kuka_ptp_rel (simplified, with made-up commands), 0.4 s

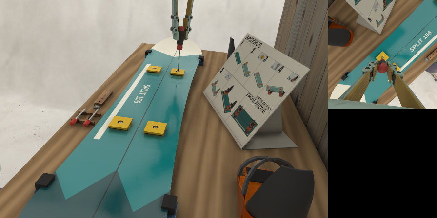R joints 54 40 75 -2 65 91, 545 -737 183, -3 -2 -100, -58 81 0, 32. Torso joints 20. Base. Camera -764 -834 483, 88 10 -46, 14 -99 7

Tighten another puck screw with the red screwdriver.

PTP_REL {A1 0.09, A2 0.85, A3 -1.71, A4 0.06, A5 1.88, A6 35.20}
GRIP(23.6)
